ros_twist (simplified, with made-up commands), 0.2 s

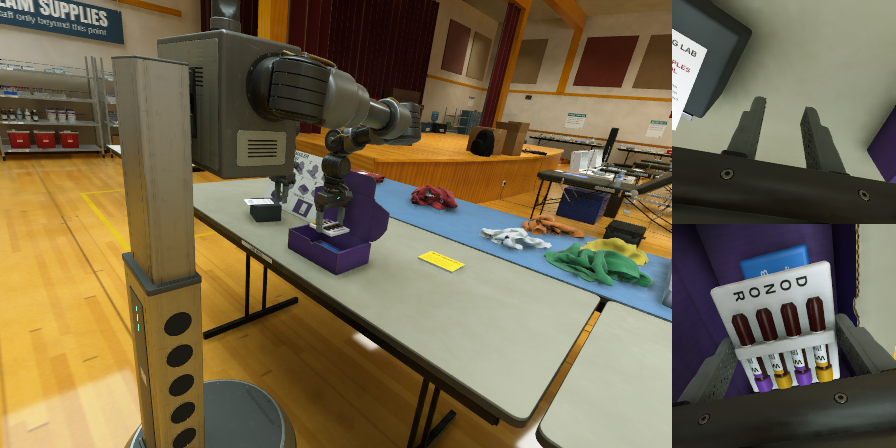R 427 -5 915, 0 0 -100, -100 -5 0, 89. L 439 311 922, 0 0 -100, 6 -100 0, 34. Base. Camera -342 -811 1319, 66 67 -33, 73 -67 11

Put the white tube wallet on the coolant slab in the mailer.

right_twist: {linear: {x: 0.001, y: 0.001, z: -0.187}, angular: {x: 0.00, y: 0.00, z: 0.00}}
right_gripper: {position: 0.078}
left_twist: {linear: {x: 0.000, y: 0.000, z: 0.000}, angular: {x: 0.00, y: 0.00, z: 0.00}}
left_gripper: {position: 0.034}
cmd_vel: {linear: {x: 0.000, y: 0.000}, angular: {z: 0.00}}
